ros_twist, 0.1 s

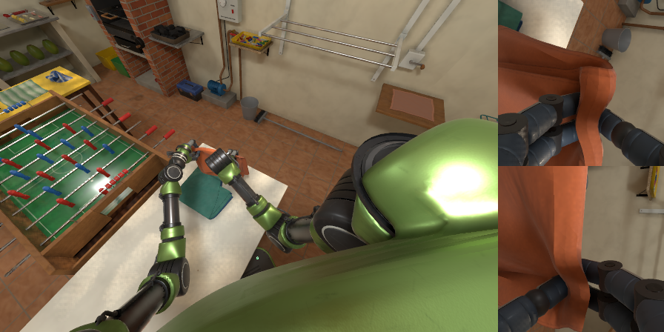R 576 -171 302, 69 -53 -50, 44 -25 87, 3, tips 0 -17 142, 12 4 146, -12 2 147. L 693 -8 291, 56 -44 -70, 60 -37 71, 4, tips 0 17 144, 12 -4 147, -12 -3 146. Base. Head -26 57. Camera 111 -17 968, 48 -24 -84, -43 -90 1

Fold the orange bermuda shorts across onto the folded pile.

right_twist: {linear: {x: 0.000, y: 0.000, z: 0.000}, angular: {x: 0.00, y: 0.00, z: 0.00}}
right_gripper: {position: 0.000}
right_thumb: {thumb_x: 0.000, thumb_y: 0.000, thumb_z: 0.000}
right_index: {index_x: 0.000, index_y: 0.000, index_z: 0.000}
right_middle: {middle_x: 0.000, middle_y: 0.000, middle_z: 0.000}
left_twist: {linear: {x: 0.000, y: 0.000, z: 0.000}, angular: {x: 0.00, y: 0.00, z: 0.00}}
left_gripper: {position: 0.000}
left_thumb: {thumb_x: 0.000, thumb_y: 0.000, thumb_z: 0.000}
left_index: {index_x: 0.000, index_y: 0.000, index_z: 0.000}
left_middle: {middle_x: 0.000, middle_y: 0.000, middle_z: 0.000}
cmd_vel: {linear: {x: 0.000, y: 0.000}, angular: {z: 0.00}}
head: {pan: 0.00, tilt: 0.00}
